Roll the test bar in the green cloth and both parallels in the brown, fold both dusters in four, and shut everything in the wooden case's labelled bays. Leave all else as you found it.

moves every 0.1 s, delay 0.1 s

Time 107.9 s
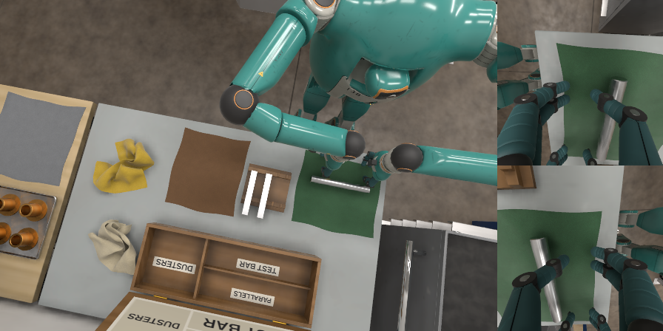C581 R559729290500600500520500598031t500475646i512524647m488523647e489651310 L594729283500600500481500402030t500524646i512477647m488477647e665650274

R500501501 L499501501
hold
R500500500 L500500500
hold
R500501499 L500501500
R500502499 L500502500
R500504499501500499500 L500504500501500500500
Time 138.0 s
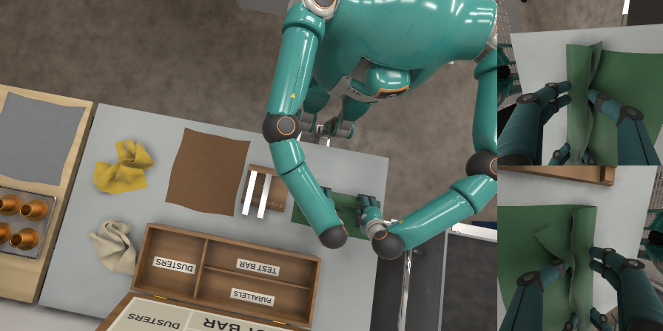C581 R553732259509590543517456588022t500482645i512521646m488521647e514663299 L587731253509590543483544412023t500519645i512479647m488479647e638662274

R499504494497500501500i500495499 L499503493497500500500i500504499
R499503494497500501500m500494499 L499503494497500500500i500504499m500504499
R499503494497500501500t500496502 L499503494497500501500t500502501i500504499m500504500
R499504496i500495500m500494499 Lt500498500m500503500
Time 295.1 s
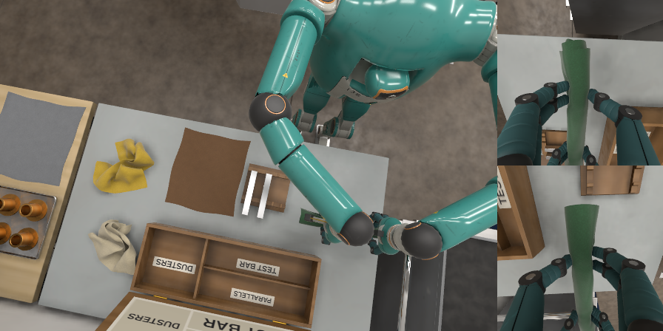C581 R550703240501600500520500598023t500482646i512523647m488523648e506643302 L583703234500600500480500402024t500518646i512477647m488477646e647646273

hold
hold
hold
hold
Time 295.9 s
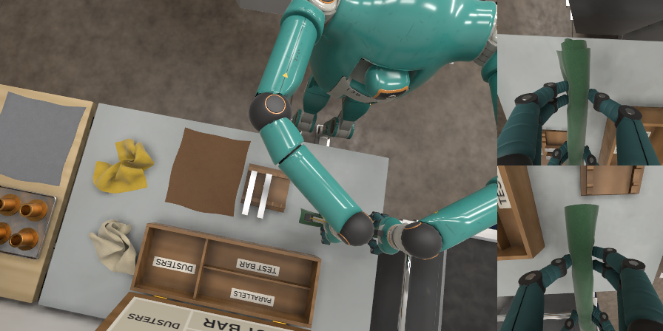C581 R550703240501600500520500598023t500482646i512523647m488523648e506643302 L583703235500600500480500402024t500518646i512477647m488477646e647646273

hold
hold
hold
hold
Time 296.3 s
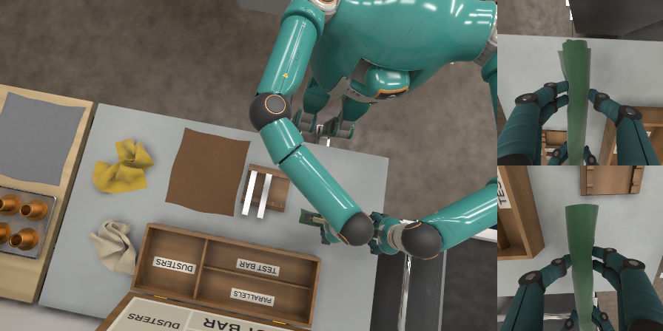C581 R550703240501600500520500598023t500482646i512523647m488523648e506643302 L583703235500600500480500402024t500518646i512477647m488477646e647646273

hold
hold
hold
hold
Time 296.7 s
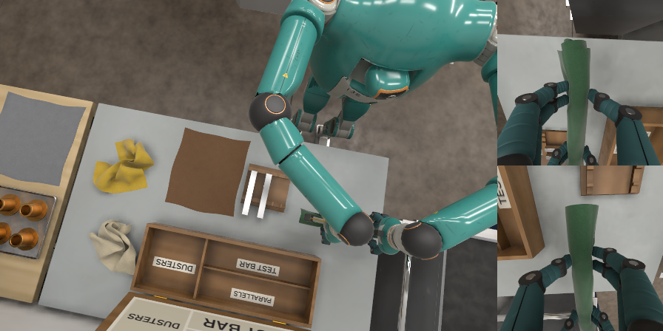C581 R550703240501600500520500598023t500482646i512523647m488523648e506643302 L583703234500600500480500402024t500518646i512477647m488477646e647646273

hold
hold
hold
hold
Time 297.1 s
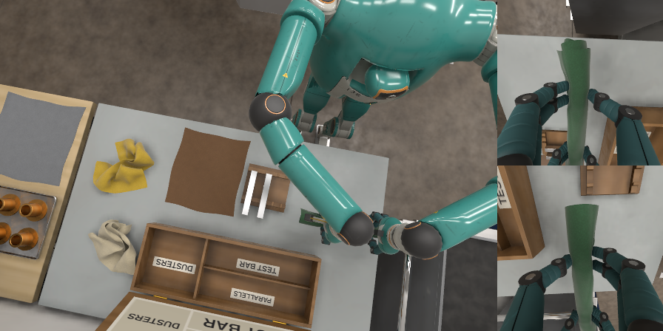C581 R550703240501600500520500598023t500482646i512523647m488523648e506643302 L583703235500600500480500402024t500518646i512477647m488477646e647646273

hold
hold
hold
hold
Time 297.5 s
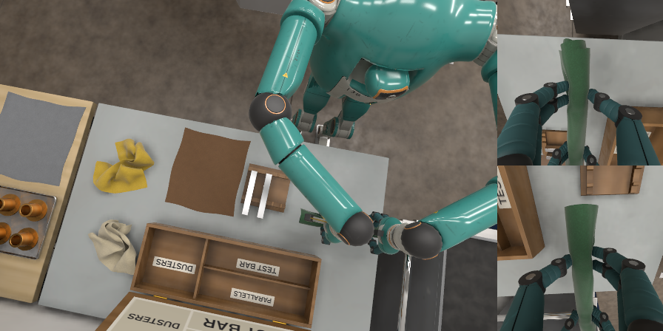C581 R550703240501600500520500598023t500482646i512523647m488523648e506643302 L583703235500600500480501402024t500518646i512477647m488477646e647646273

hold
hold
hold
hold
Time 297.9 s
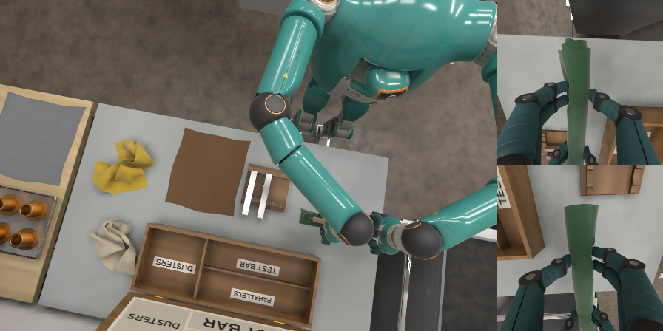C581 R550703240501600500520500598023t500482646i512523647m488523648e506643302 L583703235500600500480501402024t500518646i512477647m488477646e647646273

hold
hold
hold
hold
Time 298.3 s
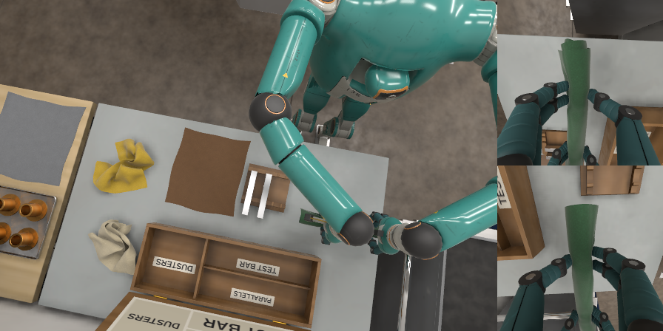C581 R550703240501600500520500598023t500482646i512523647m488523648e506643302 L583703235500600500480500402024t500518646i512477647m488477646e647646273

hold
hold
hold
hold
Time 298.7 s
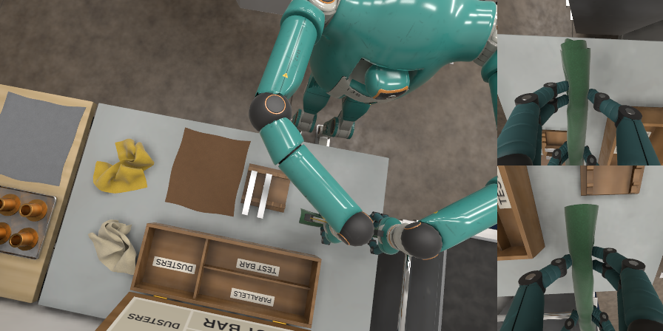C581 R550703240501600500520500598023t500482646i512523647m488523648e506643302 L583703235500600500480500402024t500518646i512477647m488477646e647646273

hold
hold
hold
hold
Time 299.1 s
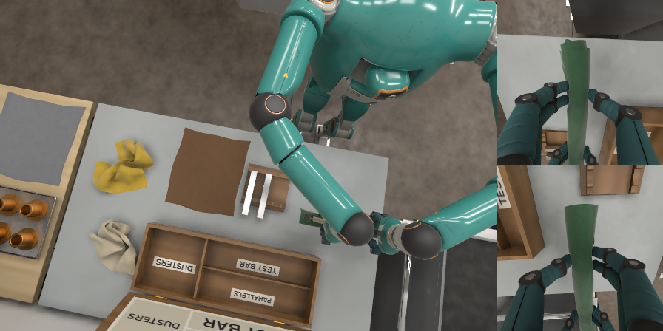C581 R550703240501600500520500598023t500482646i512523647m488523648e506643302 L583703235500600500480500402024t500518646i512477647m488478646e647646273

hold
hold
hold
hold
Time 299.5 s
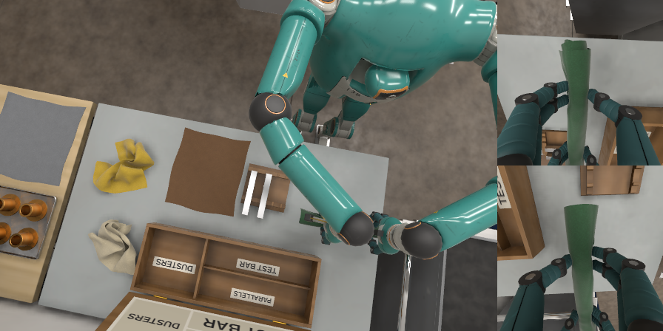C581 R550703240501600500520500598023t500482646i512523647m488523648e506643302 L583703235500600500480500402024t500518646i512477647m488477646e647646273

hold
hold
hold
hold
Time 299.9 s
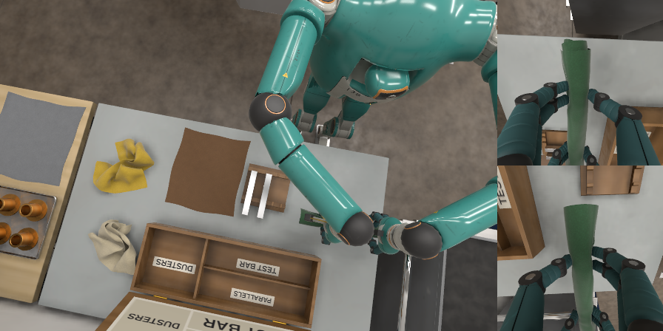C581 R550703240501600500520500598023t500482646i512523647m488523648e506643302 L583703235500600500480500402024t500518646i512477647m488477646e647646273

hold
hold
hold
hold
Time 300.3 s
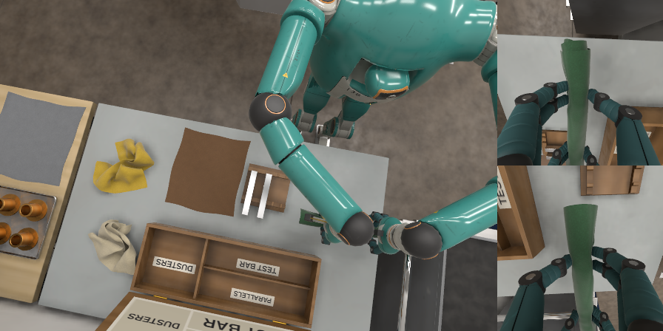C581 R550703240501600500520500598023t500482646i512523647m488523648e506643302 L583703235500600500480501402024t500518646i512477647m488477646e647646273

hold
hold
hold
hold
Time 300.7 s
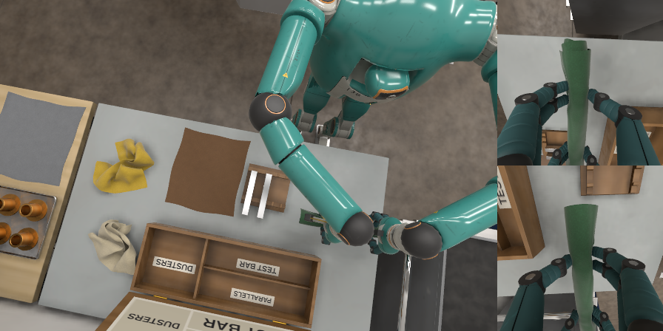C581 R550703240501600500520500598023t500482646i512523647m488523648e506643302 L583703235500600500480500402024t500518646i512477647m488477646e647646273

hold
hold
hold
hold
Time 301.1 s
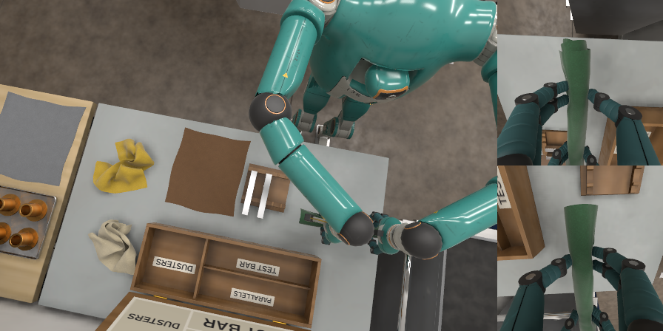C581 R550703240501600500520500598023t500482646i512523647m488523648e506643302 L583703235500600500480500402024t500518646i512477647m488477646e647646273

hold
hold
B501499500
B502497500
B502495500
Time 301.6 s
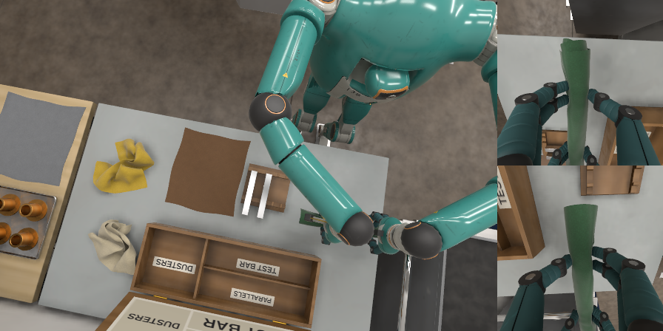C581 R550703240501600500520500598023t500482646i512523647m488523648e506643302 L583703235500600500480500402024t500518646i512477647m488477646e646646273

B503494500
B503493500
B504493500
B504492500
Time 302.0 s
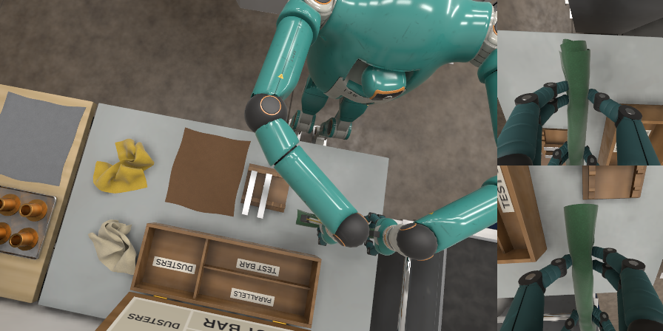C581 R547703240501600500520500598023t500482646i512523647m488523648e503643301 L580703234500600500480500402024t500518646i512477647m488477646e644646272

B505491500
B505491500
B505491500
B505491500
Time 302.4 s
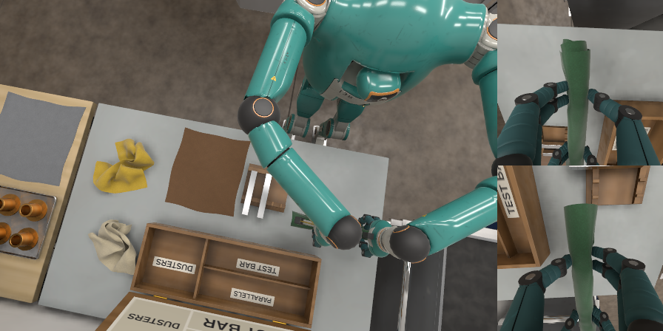C581 R543703238501600500520500598023t500482646i512523647m488523648e499643300 L576703233500600500480500402024t500518646i512477647m488477646e640646271

B505491500
B504492500
B503493500
B503494500
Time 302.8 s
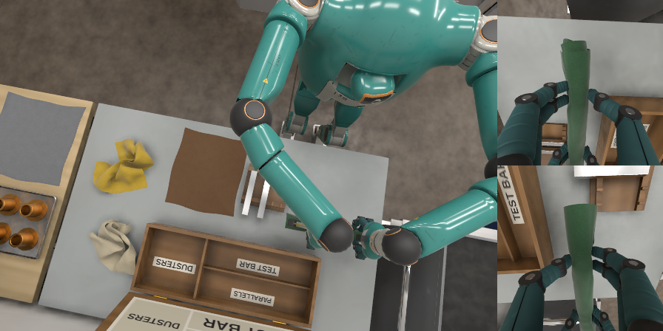C581 R539703237501600500520500598023t500482646i512523647m488523648e495643299 L572703231500600500480501402024t500518646i512477647m488477647e636646270

B503495501
hold
B501498500
hold
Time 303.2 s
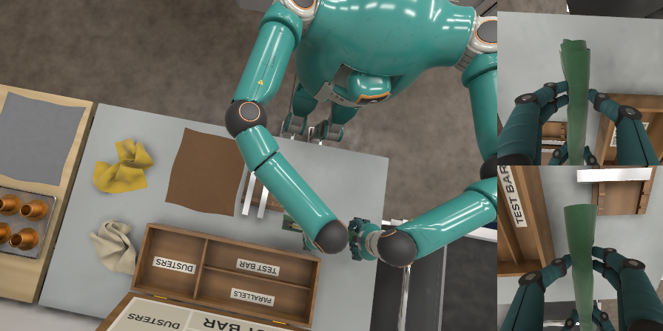C581 R537703236501600500520500598023t500482646i512523647m488523648e493643298 L570703231500600500480500402024t500518646i512477647m488477646e634646269

hold
B501499500
B501498500
B502497500
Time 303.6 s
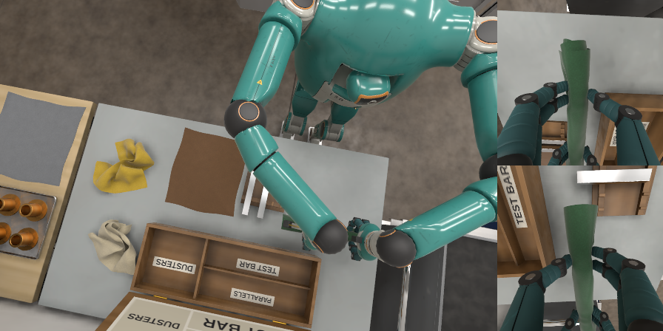C581 R536703236501600500520500598023t500482646i512523647m488523648e492643298 L570703231500600500480500402024t500518646i512477647m488477647e633646269

B502496500
B502495500
B503495500
B503494500
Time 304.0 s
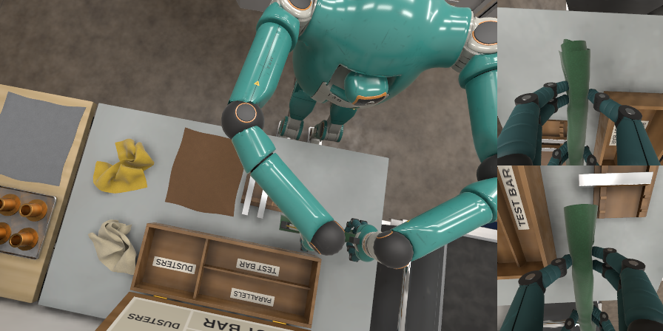C581 R535703236501600500520500598023t500482646i512523647m488523648e491643297 L568703230500600500480501402024t500518646i512477647m488477647e631646269

B503494500
B504493500
B504492500
B504492500
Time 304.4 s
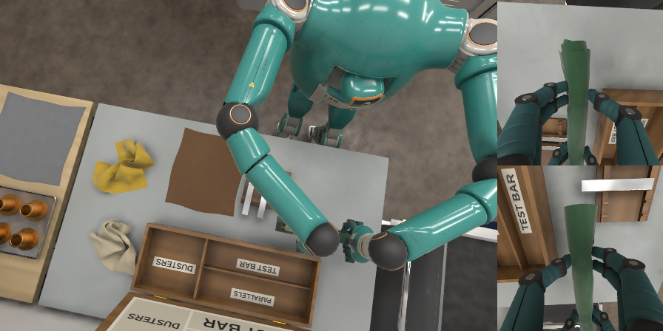C581 R532703235501600500520500598023t500482646i512523647m488523648e488643296 L565703229500600500480501402024t500518646i512477647m488477647e628646268

B505491500
B505491500
B505491500
B505491500
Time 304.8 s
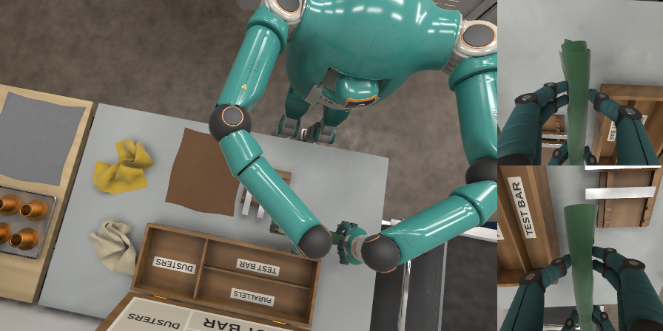C581 R528703234501600500520500598023t500482646i512523647m488523648e484643295 L561703228500600500480500402024t500518646i512477647m488477647e624646266

B505490501
B505490501
B505490500
B505491500
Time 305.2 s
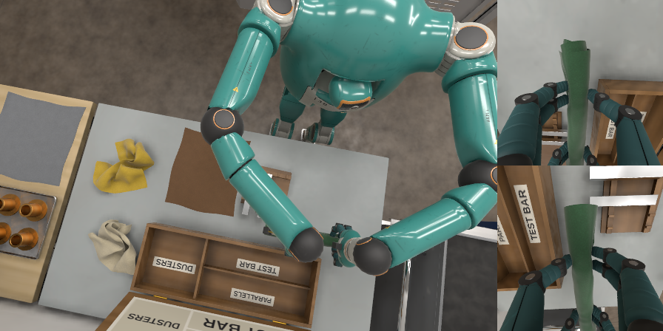C581 R523703232501600500519500598023t500482646i512523647m488523648e479643294 L557703227500600500480500402024t500518646i512477647m488477646e620646265

B505491500
B505491500
B505491500
B505491500
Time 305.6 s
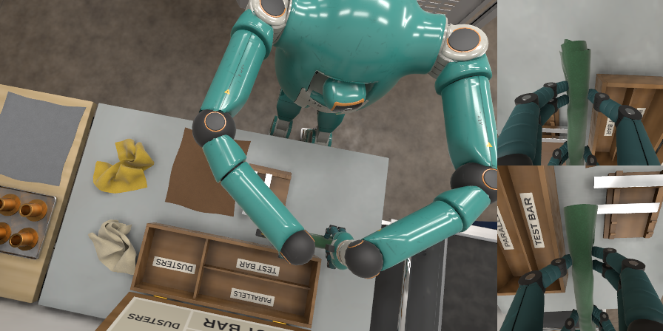C581 R519703231501600500519500598023t500482646i512523647m488523648e475643293 L552703225500600500480500402024t500518646i512477647m488477647e616646264

B504492500
B504492500
B504493500
B503494500
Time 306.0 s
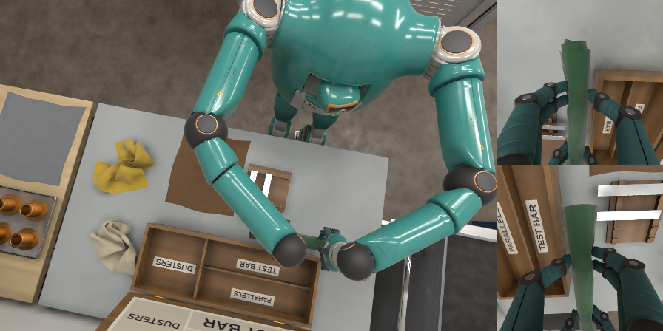C581 R515703230501600500520500598023t500482646i512523647m488523648e471643291 L548703224500600500480501402024t500518646i512477647m488477646e612646263

B503494500
B503494500
B503495500
B502497500
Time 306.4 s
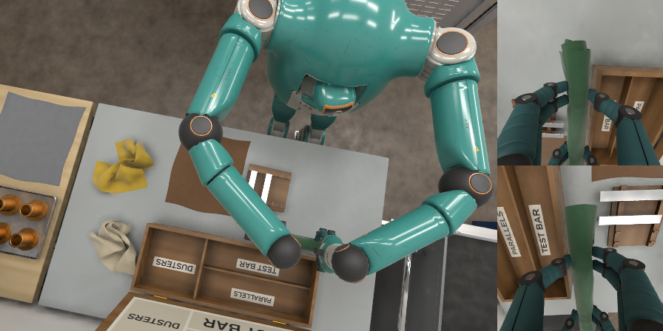C581 R512703229501600500519500598023t500482646i512523647m488523648e468643290 L546703223500600500480500402024t500518646i512477647m488477647e609646262

B501497500
hold
B501499500
hold
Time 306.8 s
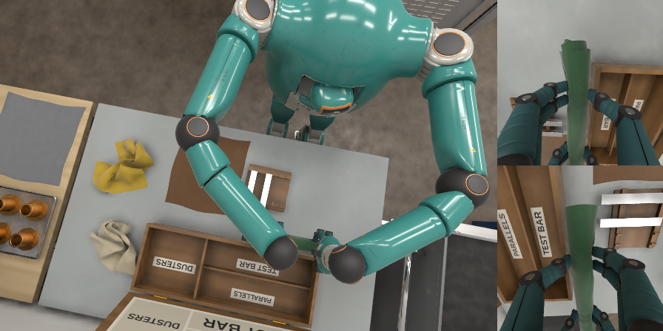C581 R511703229501600500519500598024t500482646i512523647m488523648e467643290 L544703223500600500480500402024t500518646i512477647m488477646e608646262

B501499500
B501498500
B502496500
R499498501 B502495500
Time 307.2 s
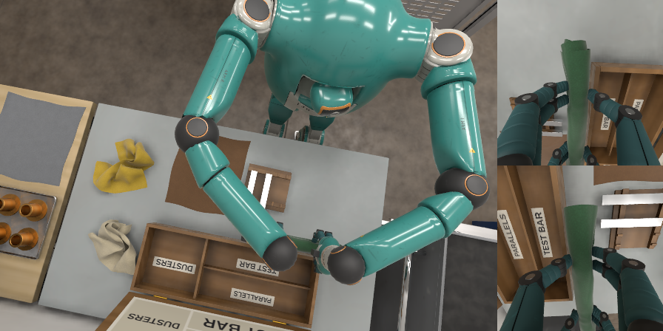C581 R510703228501600500519500598023t500482646i512523647m488523648e466643290 L544703223500600500480501402024t500518646i512477647m488477647e607646261

B503494500
B504493500
B504492500
B504491500
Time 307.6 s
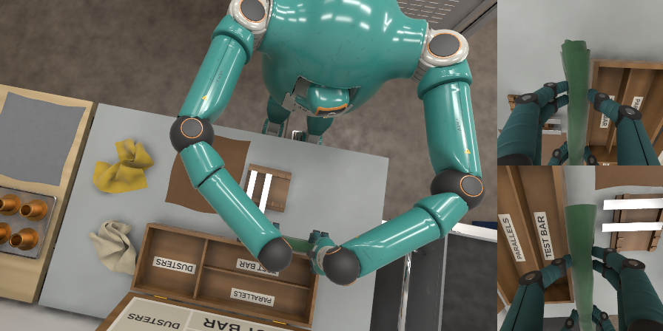C581 R508703228501600500519500598023t500482646i512523647m488523648e464643289 L541703222500600500480500402024t500518646i512477647m488477646e604646260

B505491500
B505491501
B505491501
B505491500
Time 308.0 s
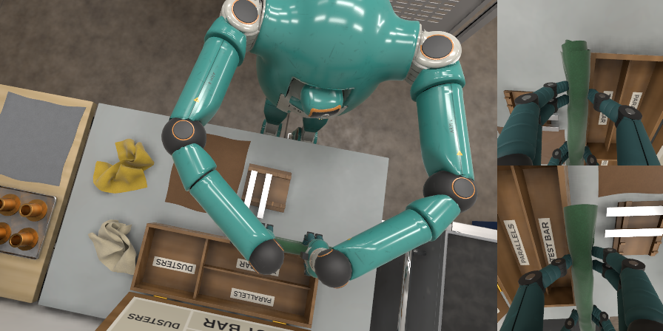C581 R503703226501600500519500598023t500482646i512523647m488523648e460643288 L537702221500600500480500402024t500518646i512477647m488477646e600646259

B504492500
B504493500
B503494500
B503495500
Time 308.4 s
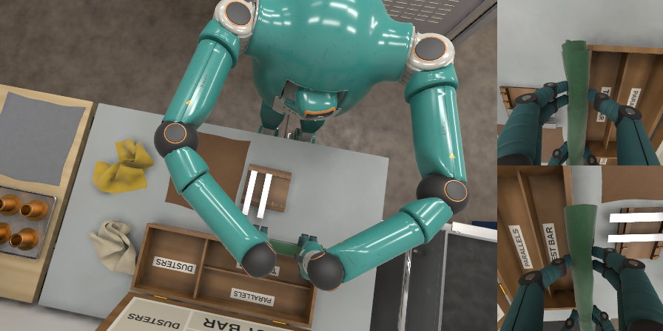C581 R500703225501600500519500598023t500482646i512523647m488523648e456643287 L533703220500600500480500402024t500518646i512477647m488477646e596646258

B502496500
B501497500
hold
B502496500
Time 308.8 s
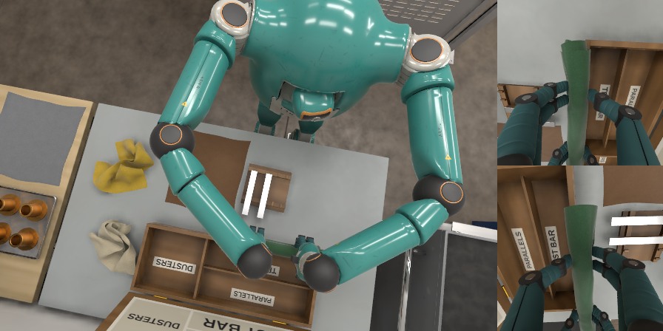C581 R498703224501600500519500598023t500482646i512523647m488523648e454643286 L531703219500600500480501402024t500518646i512477647m488477646e594646258

B506489500
B509484500
B509484500
B506490500
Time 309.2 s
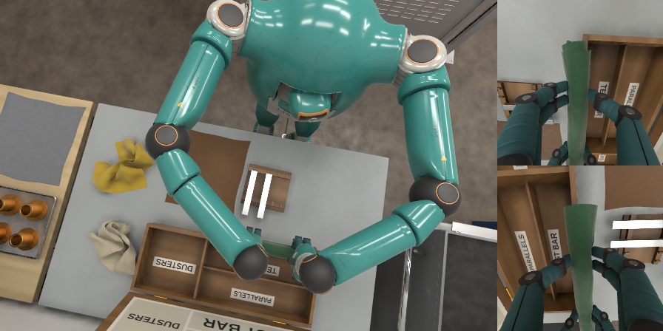C581 R496703224500600500519500598023t500482646i512523647m488523648e450643285 L529702218500600500480500402024t500518646i512477647m488477646e590646256

hold
hold
hold
hold
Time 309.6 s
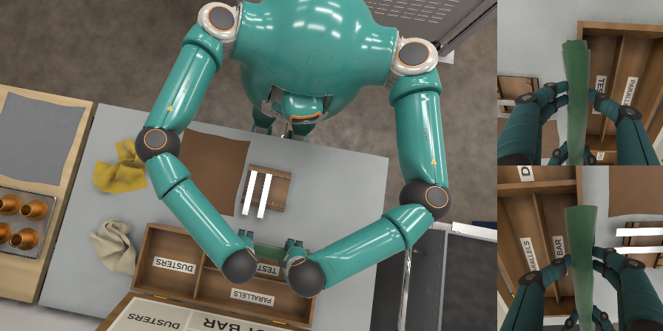C581 R491703222501600500519500598023t500482646i512523647m488523648e447643284 L524702217500600500480500402024t500518646i512477647m488477646e587646255

hold
hold
hold
R501500501 L501500501
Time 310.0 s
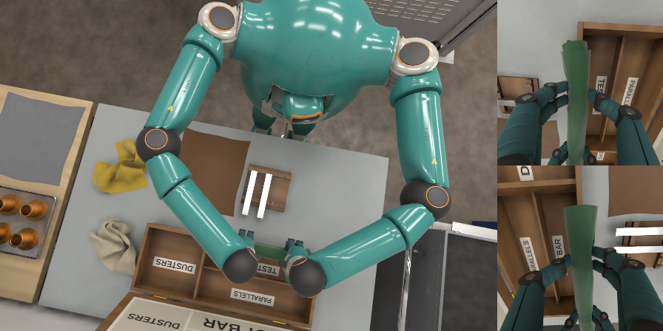C581 R491703222501600500519500598023t500482646i512523647m488523648e447643284 L524703217500600500480501402024t500518646i512477647m488477646e588646255

R500500500
hold
L500498500
R500498501
